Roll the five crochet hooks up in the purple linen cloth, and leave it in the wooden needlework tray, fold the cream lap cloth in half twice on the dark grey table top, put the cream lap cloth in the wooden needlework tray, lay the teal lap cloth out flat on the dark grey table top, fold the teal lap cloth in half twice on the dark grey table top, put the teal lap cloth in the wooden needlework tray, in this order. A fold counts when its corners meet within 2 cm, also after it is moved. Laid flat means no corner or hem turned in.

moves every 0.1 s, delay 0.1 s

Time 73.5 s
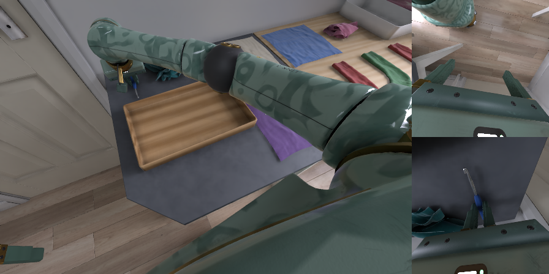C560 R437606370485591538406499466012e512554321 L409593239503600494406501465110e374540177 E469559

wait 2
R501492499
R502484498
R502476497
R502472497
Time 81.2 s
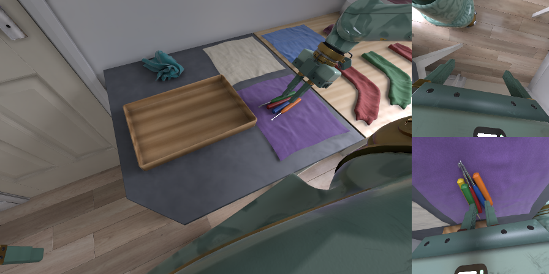C560 R567598340463591484538499408020e624522292 L409593239503600494406501465110e374540177 E469559

R500480500500501501500
R499479499499502500500
R497481499499503499500
R493486497500507498500
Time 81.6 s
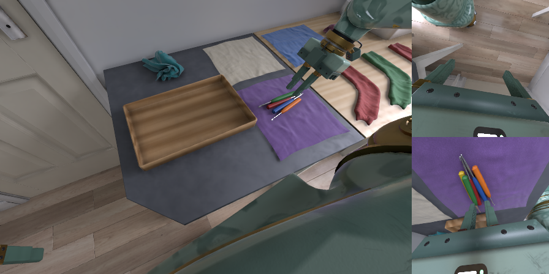C560 R567590340463591484537499407020e624520290 L409593239503600494406501465110e374540177 E469559

R490490495500510497504
R487493493499513496500
R486495492499515495500
R485496492499515495500
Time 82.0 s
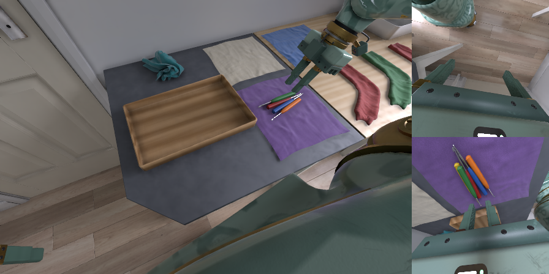C560 R563585339465593488523496403024e624517289 L409593239503600494406501465110e374540178 E469559

R485496493499515495503
R484496493499515495500
R484496492499515495500
R485496492499516495500
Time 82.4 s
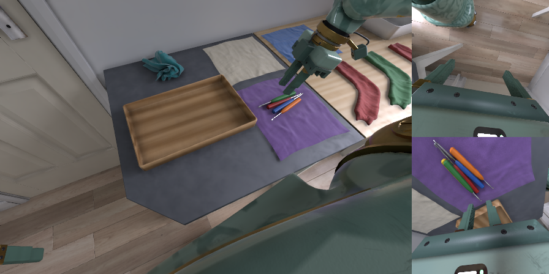C560 R556584336471596494500494400027e623515291 L409593239503600494406501465110e374540177 E469559

R485496492499516496504
R485496492498516496500
R485496492498515495500e495513515
R485496492499515495500e493520518
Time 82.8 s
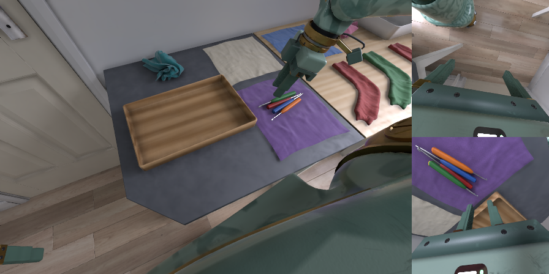C560 R549582332478597498477493403031e621516294 L409593239503600494406501465110e374540178 E469559

R485496491498515495504e492531521
R486497490498514495500e489563525
R489498492498514496500e485575523
R488497495499514496500e478557523
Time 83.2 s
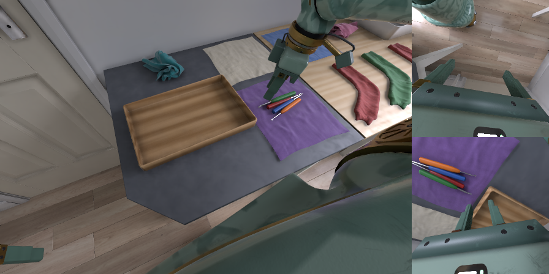C560 R543581329486599499456493410035e618532304 L409593239503600494406501465110e374540178 E469559

R485497493499514495500e474531524
R483495491500514495504e474515523
R485495491499515495500
R487496492499514495500
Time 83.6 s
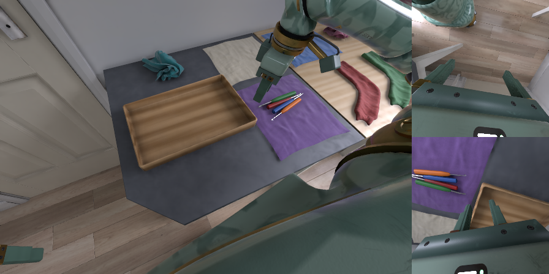C560 R537580326493600501438496421039e609548313 L409593239503600494406501465110e374540177 E469559

R489497494499511496500
R493498495499508497500
hold
R500499499
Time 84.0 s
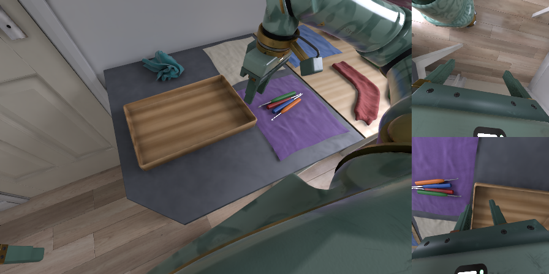C560 R533579324500600500426500433039e601548320 L409593239503600494406501465110e374540178 E469559

hold
hold
R500497499e502491500 L500497499
R501490499e507474497 L500490499e501495499
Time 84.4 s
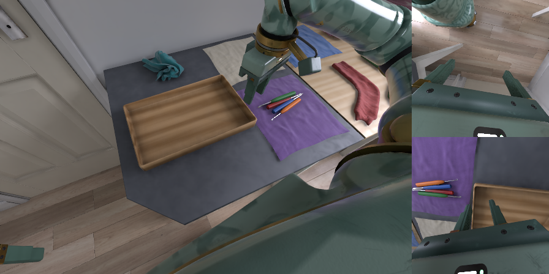C560 R533579323500600500425500433039e600548320 L409593239503600494406501465110e374540178 E469559

R501481499501500501500e508462494 L501482499e503488498
R501476499e506461493 L501477499501500500500e503482498
R501476499e503467495 L500477500e503483499
R499480501e501472496 L500480501e503484500
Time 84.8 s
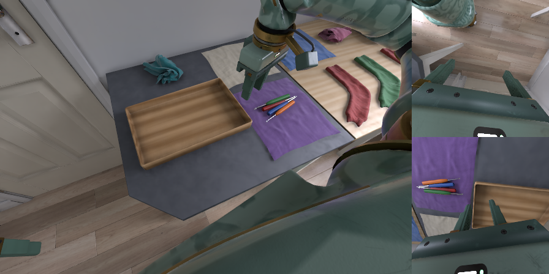C560 R531577326499600501425500433039e601541322 L407592242503600495406501465110e373542180 E469559

R499487501e500477496 L500487500499500500500e503486500
R500495500e501487497
Re501496499 L500500500
R500501501500500500500
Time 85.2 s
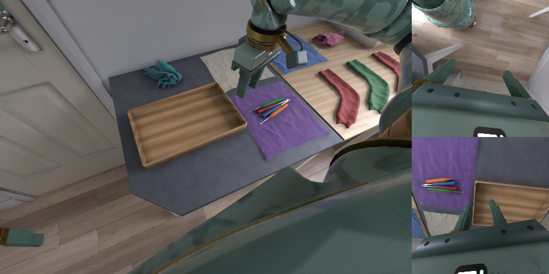C560 R529579329499600500425499433039e600538323 L405594245503600494406501465110e372543183 E469559

R500499500
hold
B500499500
B499496499
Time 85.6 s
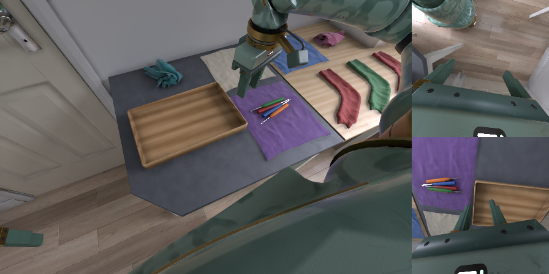C560 R529579329499600500425500433039e600537323 L406594245503600494406501465110e373543183 E469559

B498490498
B496482496
B495475495
B494470494
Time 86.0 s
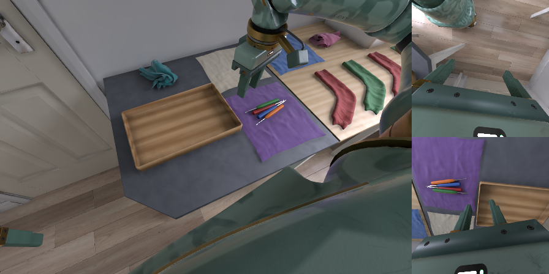C560 R529579329499600500425500433039e599537323 L406594245503600494406501465110e372543182 E469559

B493464493
B492459492
B491455491
B490451490
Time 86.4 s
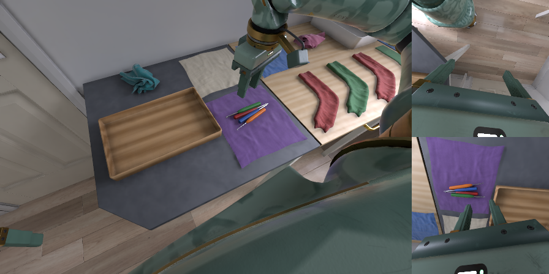C560 R529579329499600500425500433039e598537322 L406594245503600494406501465110e371543181 E469559

B489448489
B489446489
B489445489
B489445489
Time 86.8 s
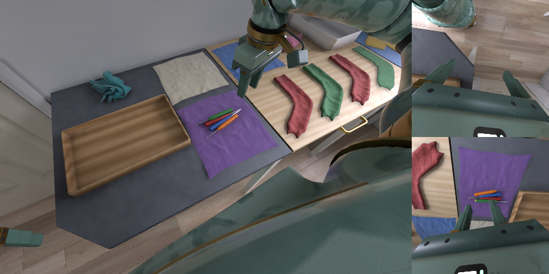C560 R529579329499600500425499433039e597537322 L406594245503600494406501465110e370543181 E469559

B488445489
B489445489
B489447489
B490450490
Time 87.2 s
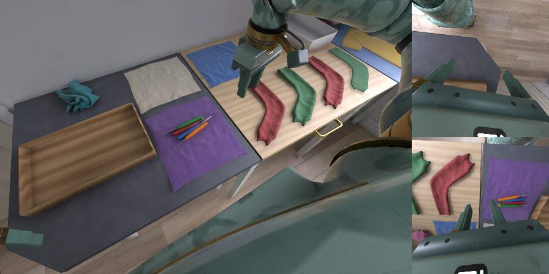C560 R529579329499600500425499433039e597537322 L406594245503600494406501465110e370543181 E469559

B491455491
B492459492
B493464493
B494470494
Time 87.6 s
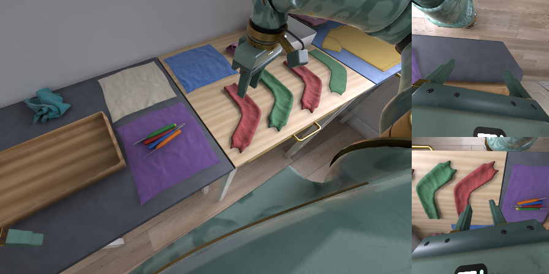C560 R529579329499600500425499433039e598537322 L405594245503600494406500465110e371543181 E469559

B495475495
B496482496
B498489497
hold
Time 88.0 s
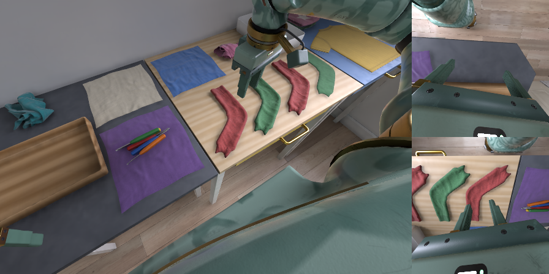C560 R529579329499600500425499433039e599537322 L405593245503600494406500465110e372543182 E469559

hold
hold
hold
R501500500
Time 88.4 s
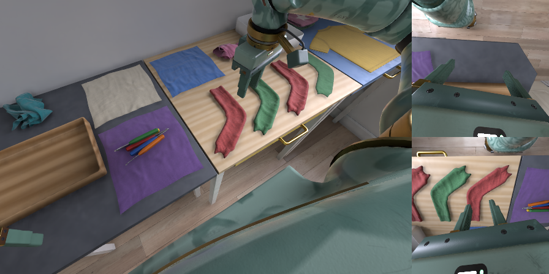C560 R529579329499600500425499433039e600537323 L406594245503600494406501465110e373543183 E469559

hold
hold
E502499
E519490
E548474
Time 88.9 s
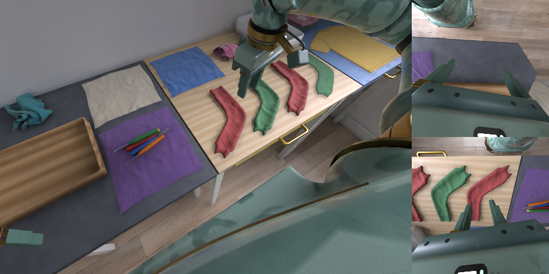C560 R530579329499600500425499434039e601537322 L406594245503600494406501466110e372543183 E469559

E579456
E599445
E599445
E579456
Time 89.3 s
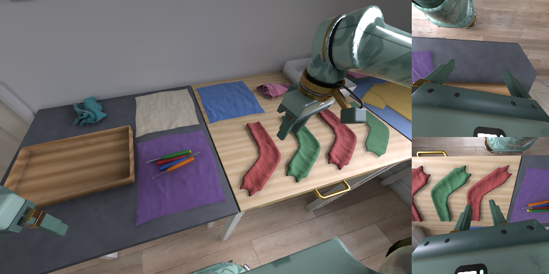C548 R563583308499600501406499466039e627541276 L417598276500600494400501503110e363547230 E491547

hold
hold
hold
hold
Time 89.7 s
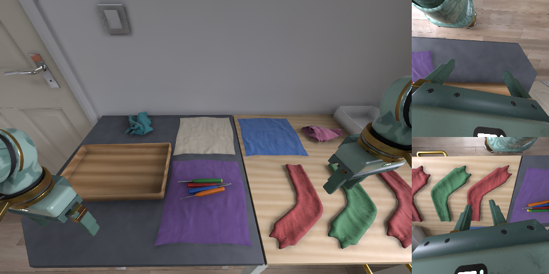C543 R574585296499600501402499481039e632543254 L425599287499600494402501518110e365549250 E500542

hold
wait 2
R495501504500496500500 L505500506500504500495
R489503509500492500500 L511501512501508500485
R483506515500489500500 L517502519501512499500
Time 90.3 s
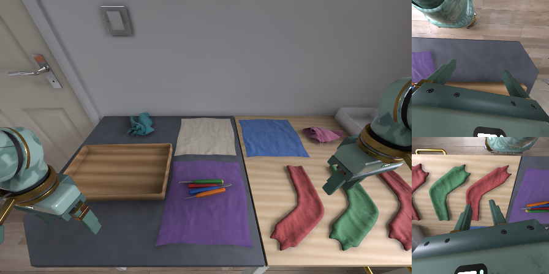C542 R573585297499600501403499478039e632543255 L427600289499600494403501523095e366549253 E500542

R479507518500486500500 L521501523501514499490
R478507518500485499500 L522501524501515499500
R478507519500484499500 L523502525502516499491
R477507519500484500500 L523502525502516499500
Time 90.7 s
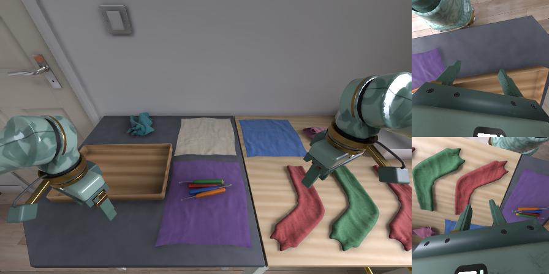C542 R565588305500600500409500458039e626547266 L436600299499600495410501543076e372554265 E500542

R477507520501484500500 L523501525502516500490
R478507520501485500500 L523501525502516500500
R477506519500484500500 L524501526502517499490
R477506519500484500500 L523502525501516499500
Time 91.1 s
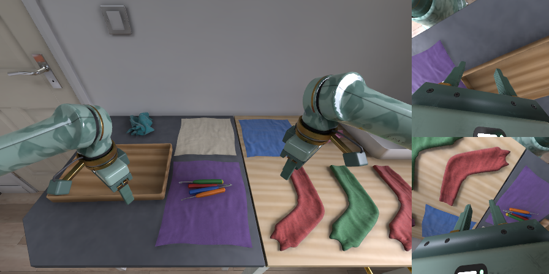C542 R555592314500600500422500438039e617551277 L446601310498600497423501563056e382558277 E500542

R477507519501484500500 L523502525501516499490
R478507519501484500500e475515517 L523502526502516499500e527513518
R478507519500485500500 L523502525502516499493
R477508519500485500500 L523503524502516499500
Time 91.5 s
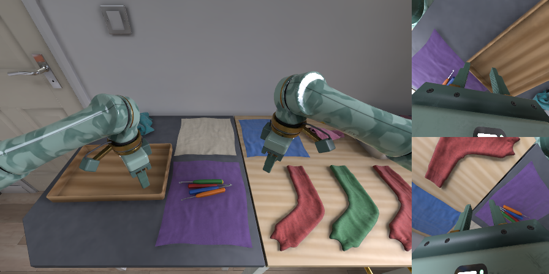C542 R546595323500600500439500421039e607555285 L457602321499600498440501580039e393562286 E500542

R478508519501484500497 L522504524502516499496
R478510519501484500500 L522506523501517499500
R478513519501484500497 L522508523501517499497
R479515519501484500500 L521508522501516500500
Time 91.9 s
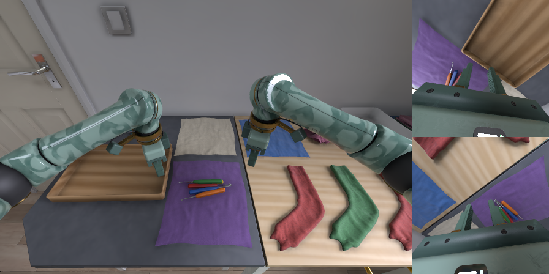C542 R536599331500600499459499409033e595561291 L467605331500600499462501593032e406567292 E500542

R479517518501484499496 L521509522501516500497e532514507
R479517518501485499500 L521509522501516500500e533514505
R479517518500485500497e467518502 L520510521501516499497
R482517516500486500500 L518510520501514499500
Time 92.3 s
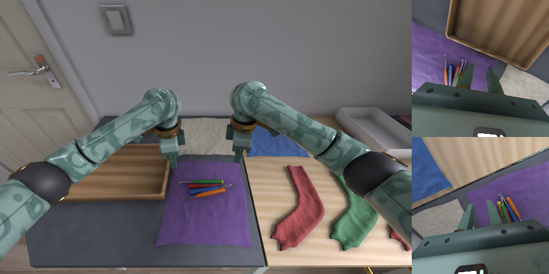C542 R527607340500600499482499402026e582567294 L476609340500600499486501599026e420572296 E500542

R484518513501488500500 L516512517501512500500
R489518509501492500500 L511514511501508500500
R494518504501496500500 L506516505501504500500
R498515502 L503515502
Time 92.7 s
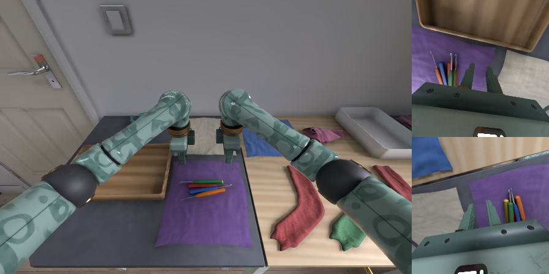C542 R521615345500600499498499400026e570573295 L482614346500600499501501600026e431575296 E500542

R499512500 L501512500
R500506500 L500506500501500500500
hold
hold
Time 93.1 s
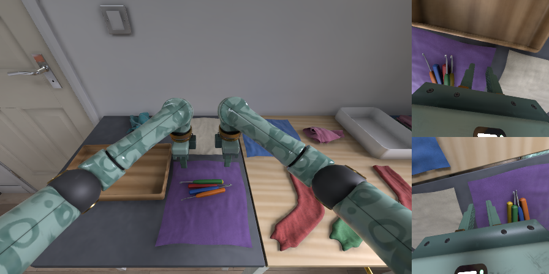C542 R520619345500600500498500400026e569576293 L483619346500600500502500600026e433578295 E500542

L500500499
hold
hold
L500499499
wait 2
R500502499 L500502501
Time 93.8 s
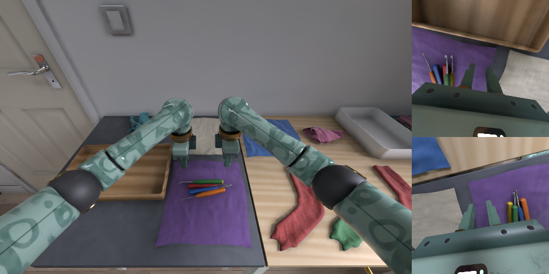C542 R520619345500600500498500400026e569576293 L483619346500600500502500600026e433578295 E500542

R500506499 L500505502
R500509499 L500508503
R500509499 L500509503
R500508499 L500508503
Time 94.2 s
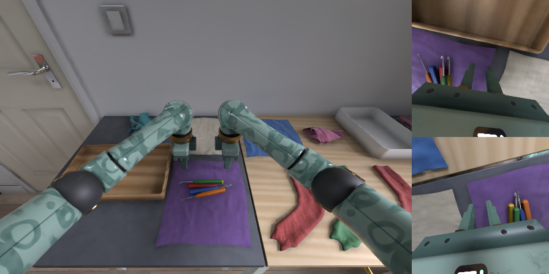C542 R520622345500600500498500400026e568577293 L483622347500600500502500600026e434579295 E500542

R500506499 L500506502501500499500
R500503499 L500503501
R500501499
hold
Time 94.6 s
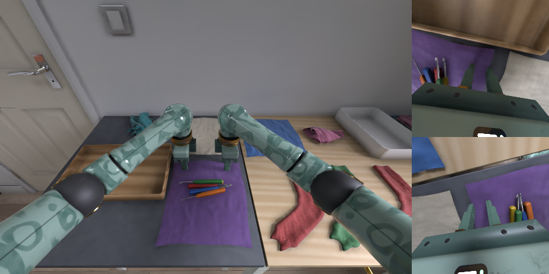C542 R520624345500600500498500400026e568578292 L483624348500600500502500600026e435580294 E500542

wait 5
L500499500
hold
hold
hold
R500500499 L500500499
R500501499 L500501499
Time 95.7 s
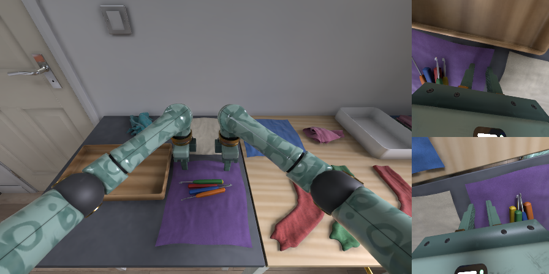C542 R520624345500600500498500400026e568579292 L483624348500600500502500600026e435580294 E500542

R500502499 L500503500
R500502500 L500503500
R500502500 L500502499
R500502500 L500503499
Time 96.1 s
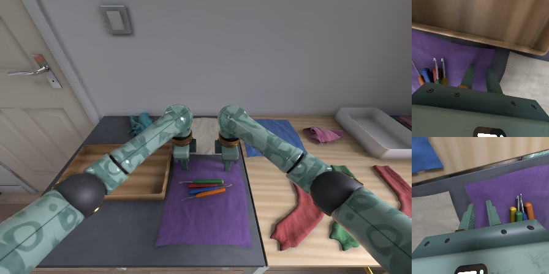C542 R520625345500600500498500400026e568579292 L483625348500600500502500600026e435580294 E500542

R500503500
hold
hold
hold
R500502500 L500502499
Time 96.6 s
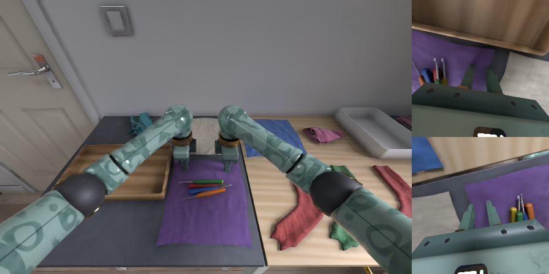C542 R520625345500600500498500400026e568579292 L483625348500600501502499600026e435580294 E500542

hold
R500502499500500500494 L500502499499500500495
R500502498 L500503498
R500502498500500500496 L500502497500500500490
R500502497 L499502497
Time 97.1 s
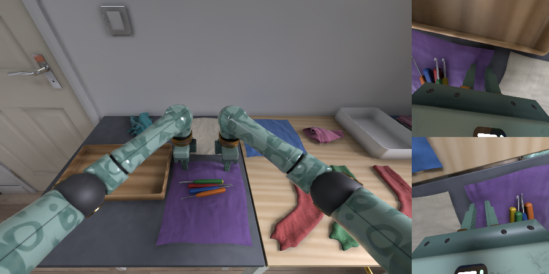C542 R520625345500600500498500400017e568579292 L483625348500600500502500600015e435580294 E500542

R500502497500500500495 L499503497500500500497
R500502497 L499503497
R500503497500500500497 L500503497499500500496
R500503497 L500502497
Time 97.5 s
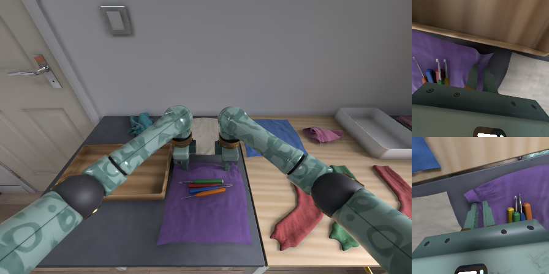C542 R520625344500600500498500400008e569580292 L483625347500600500502500600010e434581294 E500542

R500502497500500500497 L500502497500500500497
R501503497 L500503497
R501503497 L499503497500500500495
R500503497 L499503497
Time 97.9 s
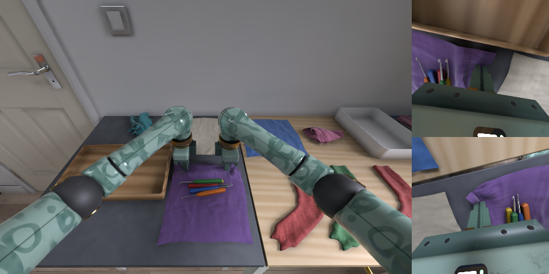C542 R520625343499600501498501400002e570580291 L483625346500600501502499600000e434581293 E500542

R500502498 L500502497
L500503498
R500503499
hold
L500502499
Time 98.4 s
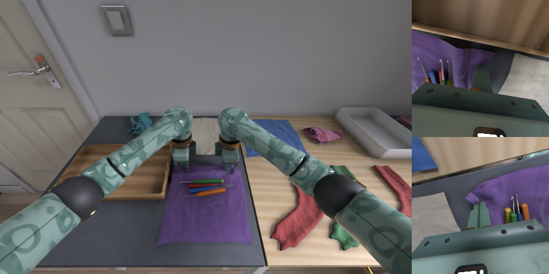C542 R520625343500600501498501400002e570580291 L483625346500600501502499600000e433581293 E500542

hold
hold
hold
L500503499499500500510
L500503499499500500509
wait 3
